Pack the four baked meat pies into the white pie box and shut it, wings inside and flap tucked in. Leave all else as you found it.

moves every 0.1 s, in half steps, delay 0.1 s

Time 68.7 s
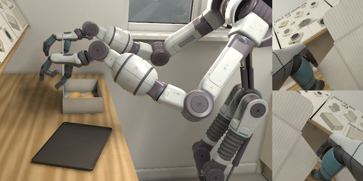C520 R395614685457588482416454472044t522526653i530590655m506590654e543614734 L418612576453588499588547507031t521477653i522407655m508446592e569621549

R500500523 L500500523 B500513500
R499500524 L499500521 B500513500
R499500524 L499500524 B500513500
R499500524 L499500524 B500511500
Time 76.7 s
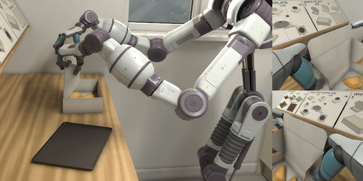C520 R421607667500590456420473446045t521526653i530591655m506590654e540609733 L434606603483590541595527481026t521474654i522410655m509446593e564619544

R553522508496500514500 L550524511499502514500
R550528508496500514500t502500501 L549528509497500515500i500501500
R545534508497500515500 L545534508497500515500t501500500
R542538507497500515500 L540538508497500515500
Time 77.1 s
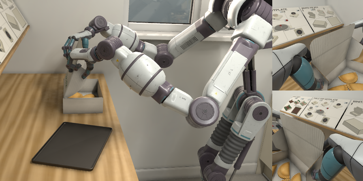C520 R430613669490588454424464447045t521526653i530591655m506590654e553620738 L444611605473588539591536480027t521474653i522409655m509446593e576626542

R540542508497498515500 L538542508497500515500
R538544508494498515500 L535546508498500517500
R532548508495500517500i500499500 L531548506498500517500i500502499
R528550506495500517500t501501500 L527552504497500515500
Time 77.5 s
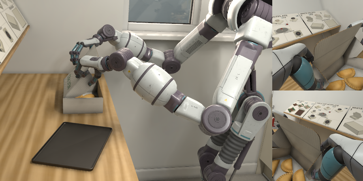C520 R438621670480585452429454447045t522525654i530591655m506590654e565629741 L451620606463585537586546479027t521475653i522409655m509446593e590633542

R524550504497500515500e556538493 L521550504495500517500
R517546505496500514500 L517548502497500515500
R508532501498500510500i501498499 L510534500498500510500t501494500i501505500m500500498
Lt501491499i501507499m500501496
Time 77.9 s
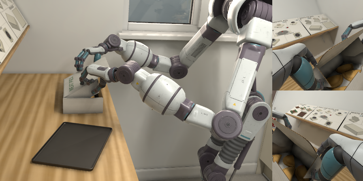C520 R441630671472582450434446448045t522525654i530590655m506590654e575636740 L454628606455582535581554478026t521474653i522410654m509446592e600637542

L497502500t500495500i500504500
Lt500496499i500505499m500500496
Ri499501500 Lm500500497
Rt500502499 Lm500500496
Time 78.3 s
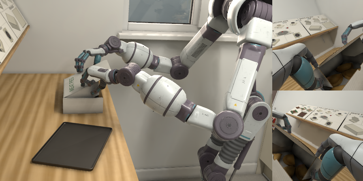C520 R441630671472582450434445448045t522525654i530589654m506590654e575636740 L454628606455582535581554478020t521470653i522412654m509446587e600637542

R500500500 Li500503500m500500497
R499500498503496497500 L505494491t501500500i500501500m500499498
R496498498509486495500t501502500 L514480473500498497500t501501501m500499500
R492494499515478493500i500500501 L531466465497496493500t501502501i500501500m500500502
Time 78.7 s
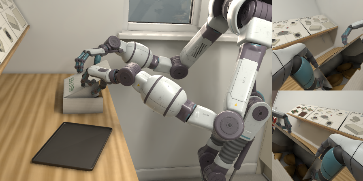C520 R441630671475584451435448444044t521526653i529590654m506590654e572634741 L455627604455582535581554478021t521470653i522413654m509445584e600636540

R492492499519472492500 L549460471496494488500t501503500i500499500m500500503
R492494499522468490500t501501500 L563462480493492482500t500504500i499497501m500500507
R490494500524468488500i501499500 L573460485492490481500m500500507
R490492498524468488500t500499500 L576460492491490479500i500498500m500501504
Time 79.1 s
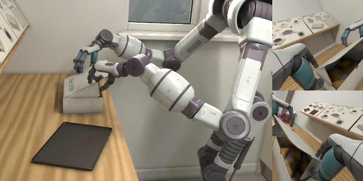C520 R440629671490591460446461425044t522527653i530591655m506590654e559623744 L468619599462588529588544481025t521474653i522410655m509446591e604634536

R490492498522468490500 L577464497490490478500m500500502
R490494498522468490500 L576466508490488478500
R490494498522468490500i500498499 L574468522490488478500
R497504500518474491500 L568472540488490476500
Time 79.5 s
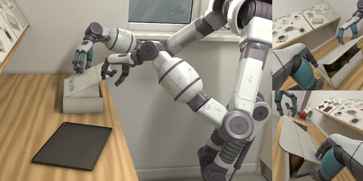C520 R439628671504596474463477410045t522526653i530591655m506590654e545611742 L484613600473594520594530486026t521474653i522410654m509446593e604633534

R510520502511484494500 L561478556488490476500
R514530504506492498500i500499500 L548482572490490478500
R509518505 L537482583490490478500
R493488501 L519476587490490478500
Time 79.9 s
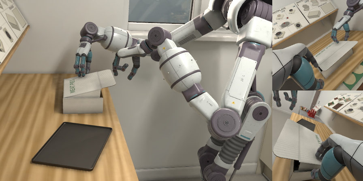C520 R441631672508598480470483406044t522526653i530590654m506590654e543609741 L495609613486598512599515492026t521474653i522409654m509446593e591633542

R473466496 L498474587491492479500
R447460489 L478470584492492481500
R421478485i500501500 L469470582492492483500
R408506482 L465472580492494483500e397462583
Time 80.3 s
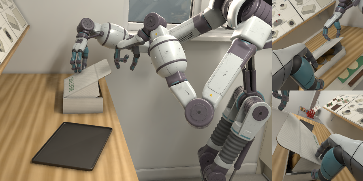C520 R431625671508597479470483406044t522526653i530590654m506590654e535601735 L493604630499600506600502498026t521474653i522409654m509446593e568629559

R405526484 L464474576493494485500e396432533
R415538487 L466474569496496488500e398410492
R434544489501502502500 L470480555497496493500e422418486
R450550489 L475488549499498496500e443442503
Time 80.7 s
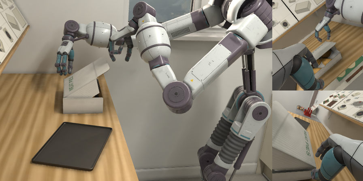C520 R414632668509597478470482406044t522526653i530590654m506590654e523586720 L486599644507600502600493502026t521474653i522409654m509446593e548614563

R462550495 L479490548500498497500e456454510
R480554498 L481494546e462458507
R493546501 L483496539e471464503
R501532502504500502500 L490502523e484482500
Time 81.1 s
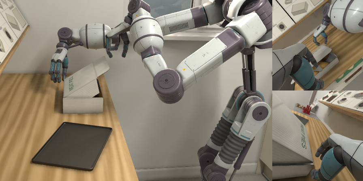C520 R410643667509597479470482406044t522526653i530590654m506590654e518576710 L482598653509600501600491503026t521474653i522409654m509446593e540605565

hold
R498498501501500502500
hold
hold
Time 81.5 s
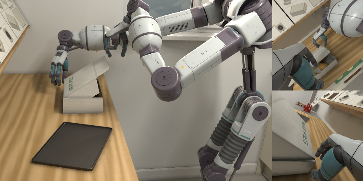C520 R410644667508598480470483406044t522526653i530590654m506590654e518577710 L482598654509600502600491503026t521474653i522409654m509446593e540604565

R508502501 L497522500499500506500e505494478
R517500502 L494540499498500510500e508488460
R515502503 L493540498498500510500e509494464
R507498499 L494526499501500507500e509502480
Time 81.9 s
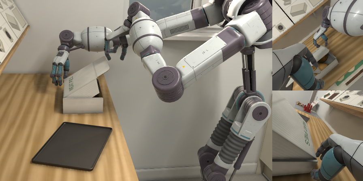C520 R412644667508598480470483406044t522526653i530590654m506590654e521583714 L481604654504600500600496503026t521474653i522409654m509446593e541603559

L496524498501500507500
L499530498499500508500
L503534500498500510500
L506534501497500513500i499497501
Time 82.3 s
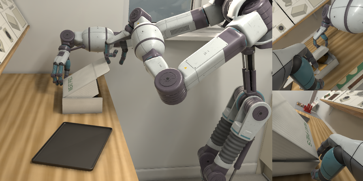C520 R412644667508598480470483406044t522526653i530591654m506590654e521583715 L480609654498600500600502502024t521474653i523413654m509446593e543605557

L506538501497500513500i499495501
L504536499497500513500i499493501
Ri500498500 L502530499498500510500
L496522498499500506500i498490501
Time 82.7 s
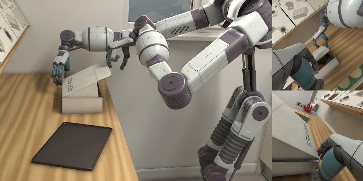C520 R412644667508598480469483406045t522526653i529592654m506590654e521583715 L482615654489599498599511502024t521474653i523415654m509446593e547609554

L493514498i498489501
Ri502497500 L490508498500498500500i498488501
Li498487501
Ri502496500 Li498485501
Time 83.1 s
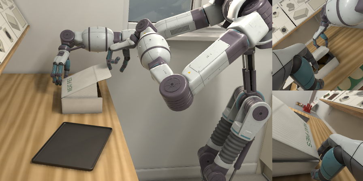C520 R412644667508598480469483406045t522526653i529592655m506590654e521583715 L482616654487599498599513502023t521474653i523416654m509446593e548609554

hold
Ri502495500 Li497483501
Ri503495500 Li497483501
Li497482501
Ri503494499 L490504498i497481501
Li497481501
Li497480500
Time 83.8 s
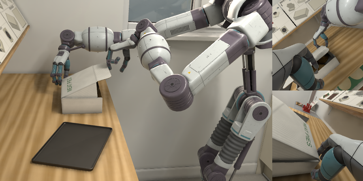C520 R411643667508598480468483407045t522526653i530592655m506590654e521583715 L482616654487599498599513502025t521474653i522413655m509446593e548609554

Ri502494499
hold
Li499495500
Li500499500
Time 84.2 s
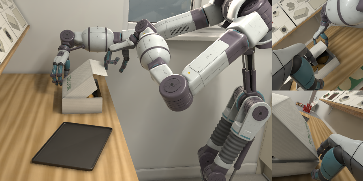C520 R412644667508598480469483406044t522526653i531589655m506590654e521583715 L481617654487599498599513503032t521474653i520398655m509446593e548609554

L496500498i500502500
Ri500497499 L494502499i500504500
Li500505500
Ri499498500 Li500505500
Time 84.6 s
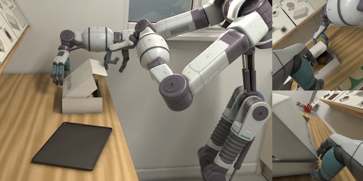C520 R412644667508598480469483406043t522526653i531588654m506590654e521583715 L480617654487599498599513503030t521475653i521402655m509446593e548609554

Ri499499500 Li500504500
Li500504500
hold
R500502500i500499500 Li500502500
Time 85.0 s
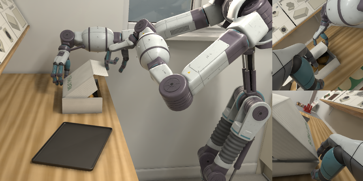C520 R412644667508598480470483406043t522526653i530589654m506590654e521583715 L480617654488599497599512503027t521475653i522409655m509446593e548609554

Ri500500501
Ri500500501 L497510500500500503500
L496532501499500511500i500500499
Ri500500499 L490552500497500518500i500499499e522514482
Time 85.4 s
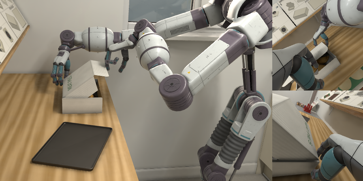C520 R412644667508598480470483406044t522526653i530589655m506590654e521583715 L480618654486599497599514502025t521474653i522412655m509446593e549610553

L482562497495500519500i499497500
Ri500501499 L469558494496500521500
L467556494496500521500i499495501
L465552492495500519500
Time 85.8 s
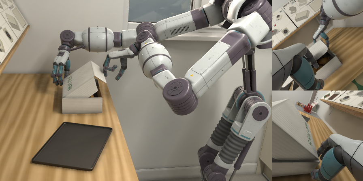C520 R412644667508598480470483406044t522526653i530590654m506590654e521583715 L475629653472596494596528502025t521474653i522412654m509446593e554613550

L467546494497500518500i499496500
R500492500 L469536494499500514500
R494476499 L481524495499500508500e505502493
R494448499 L490512498499500506500
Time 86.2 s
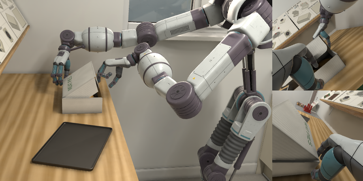C520 R412643667508598480470483406044t522526653i530590654m506590654e520583715 L468637652462592492592538501027t521474653i522408655m509446593e556615550

R500416500 L496504498i500499500
R520408502
R548424508 Li500501500
R573452513
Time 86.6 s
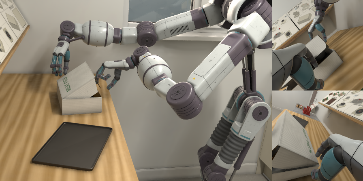C520 R413626667508598480470483406044t522526653i530590654m506590654e523587723 L467638651460591492592540501027t521474653i522408655m509446593e557615549

R591476517
R596492517
R580512513497500497500 Li500501500
R553530508i501498500e541540534
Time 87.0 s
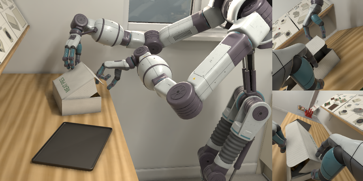C520 R431621670507598480470483406045t522526653i529592654m506590654e536602736 L468638651460591492592540501026t521474653i522411654m509446593e557615549

R527528504
hold
Ri501496500 Li499495500
Li499494501
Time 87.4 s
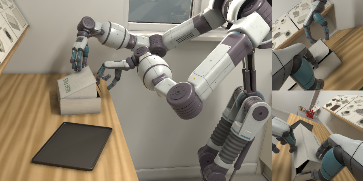C520 R436624671508598479469483406045t522526653i530593654m506590654e538604739 L467638651460591492592540501024t521474653i523414654m509446593e557615549

Ri501496500 L497498500i499493501
Ri501495500 L493498501499498506500
R502506499 L487498500498494510500i499493501
L484498500497492513500i498492501
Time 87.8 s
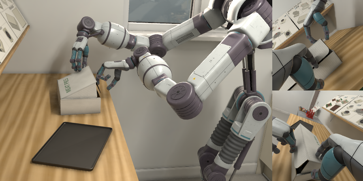C520 R436624671508597479469482407045t522526653i530592655m506590654e538604739 L467639651459591491591541502025t521474653i522413654m509446593e557616550

Ri500495500 L482498499497490513500
R503508500 L483498498497492513500i498491500
L484498500497492513500
L490500500i499493500
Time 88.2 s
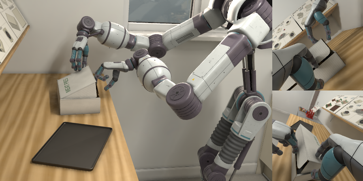C520 R436624671508597479469483406043t522526653i530589655m506590654e538604739 L463639651453587487587548506027t521474653i522408655m509446593e557618553

L494500499
Li499497500
Ri501499499 Li499499500
R502502499i501500499 L500502497498502501500i500499500
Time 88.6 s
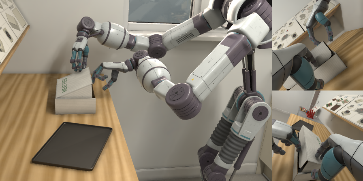C520 R436624671508598480470483406043t522526653i530588655m506590654e538604739 L462639651451586486586550507028t521474653i521406655m509446593e556618554

R503508500 L499504496498508507500i500500501
R506516501i500501500 L501506494497512513500i500501500
R508522501i500501500 L502508496496512521500i500501500e514498473
R508524501i499502500 L507508499495508525500e516502482
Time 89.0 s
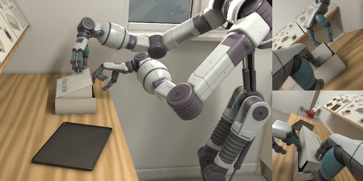C520 R437626671509598480470483406043t522526653i530588654m506590654e539606739 L462639650445583487583555502027t521475653i522408655m509446593e559617549

R510530502 L524502504496504521500e518508491
R513536503 L543492509497500513500i499500500e517512496
R513540503i500501501 L560484513499500506500i500501500e516514497
R508534501i500501501 L563476514e513512500
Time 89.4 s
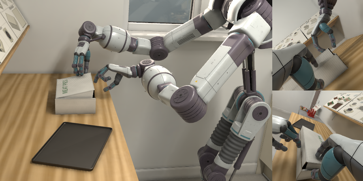C520 R439633672509598480470483406044t522526653i530590654m506590654e542609740 L468638651435575486576565498027t521475653i522408655m509446593e562619548

R506526501 L553474511i500501500e508508501
R504524499 L539480507e505506503
L522488505
R498506501
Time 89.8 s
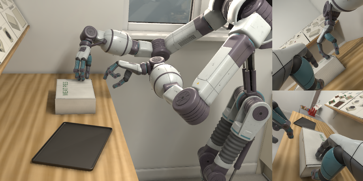C520 R440637672508598479470483406045t522526653i530591655m506590654e544611740 L478634653434574487575566498027t521475653i522409655m509446593e563621548

Ri500499500
hold
Rm499500501
hold
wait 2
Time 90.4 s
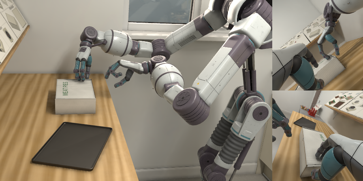C520 R440637672508597479470482406044t522526653i530590655m506590654e544611740 L479633653435574486575566498027t521475653i522409655m509446593e563621548

hold
R498482501t500496500i500504499m500504501 L502490493t500504500i499497500
R498456501t500493500i500507499m500509501 L509476485t500507500i499493500
R497424500t500490500i500510500m500511500 L516460472t500510500i500490500
R500412500t500489500i500511500m500510499 L523452461t500511500i500489500e505476462
R503410500t500489500i500511500m500509499 L526450453t500511500i500489500e508474455
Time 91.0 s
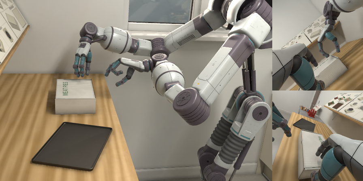C520 R440627672508598480470483406061t522518653i530599654m505600655e541607741 L481628649435574487575566498039t521483653i521401655m509446593e564618543

R502416499t500492500i500508500m500507500 L525450454t500508500e508474455
R500436500 L521462462
R498452501 L514472473
R498474501 L506486485
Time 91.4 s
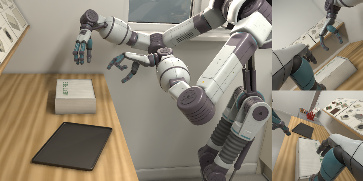C520 R440611672508598480470483406079t522509653i530608655m505608655e538602742 L486618641434574487575566498053t521492653i521392655m509446593e566614535

L502494496
hold
hold
hold
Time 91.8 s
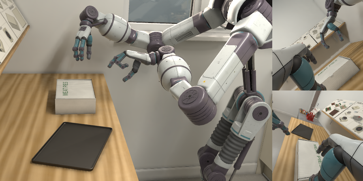C520 R440609672508598480470483406080t522508653i530608655m505608655e537601742 L486617640435574487575566498053t521492653i521392655m509446593e566614535

hold
hold
hold
hold
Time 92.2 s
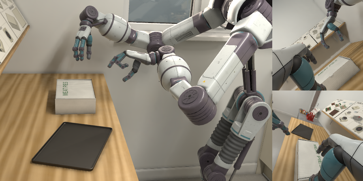C520 R440609672508598480470483406080t522508653i530608655m505608655e537601742 L486617640435574486575566498053t521492653i521392655m509446593e566614535

hold
hold
hold
hold
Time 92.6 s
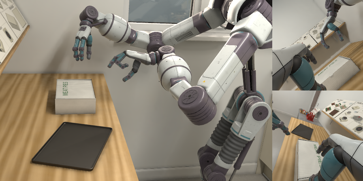C520 R440609672508598480470483406080t522508653i530608655m505608655e537601742 L486617640435574486575566498053t521492653i521392655m509446593e566614535

done
